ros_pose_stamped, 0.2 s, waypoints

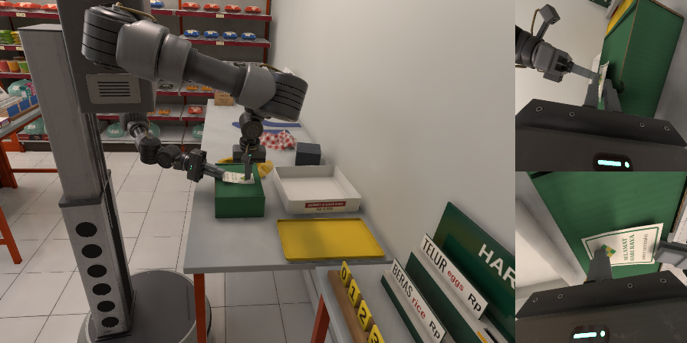R 421 -47 99, 3 17 -98, -99 14 0, 0. L 328 -26 104, 85 -51 -14, -15 2 -99, 10. Base. Camera 182 -997 635, 25 85 -47, 97 -25 5
right_pose: {position: {x: 0.4211, y: -0.0473, z: 0.0986}, orientation: {x: -0.652, y: 0.753, z: 0.057, w: 0.066}}
right_gripper: {position: 0.0000}
left_pose: {position: {x: 0.3279, y: -0.0258, z: 0.1036}, orientation: {x: -0.391, y: 0.647, z: -0.579, w: 0.305}}
left_gripper: {position: 0.0103}
base: {forward: 0.0000, left: 0.0000, turn_left: 0.000}

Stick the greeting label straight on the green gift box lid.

right_pose: {position: {x: 0.4203, y: -0.0462, z: 0.1035}, orientation: {x: -0.651, y: 0.754, z: 0.058, w: 0.065}}
right_gripper: {position: 0.0003}
left_pose: {position: {x: 0.3031, y: 0.0014, z: 0.1125}, orientation: {x: -0.392, y: 0.647, z: -0.579, w: 0.305}}
